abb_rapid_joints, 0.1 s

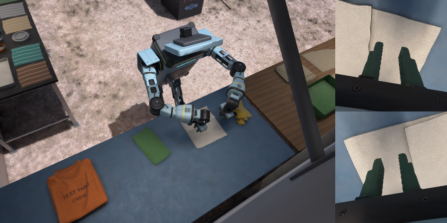R joints 108 26 -89 78 93 -93 -33, 546 -142 944, -14 1 -99, -99 7 14, 24. L joints 110 15 -91 68 94 -93 -40, 560 81 945, -13 1 -99, 99 -6 -13, 25. Torso joints 443. Base. Camera 1058 -807 2323, -45 34 -83, 53 85 6
T_ROB_R: MoveAbsJ [108.5,25.9,-88.8,78.4,93.4,-93.1,-33.5], vmax, fine, tool0;
T_ROB_R: g_MoveTo 24.1;
T_ROB_L: MoveAbsJ [110.0,14.8,-91.1,68.4,94.3,-92.7,-40.1], vmax, fine, tool0;
T_ROB_L: g_MoveTo 25.5;
Set_torso [443.3];
Set_base [0.0,0.0,0.0];

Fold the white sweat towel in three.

T_ROB_R: MoveAbsJ [108.0,25.2,-88.9,76.2,92.5,-92.3,-35.0], vmax, fine, tool0;
T_ROB_R: g_MoveTo 32.1;
T_ROB_L: MoveAbsJ [109.6,13.8,-91.1,65.8,93.4,-91.9,-41.7], vmax, fine, tool0;
T_ROB_L: g_MoveTo 29.6;
Set_base [-0.1,0.0,0.0];
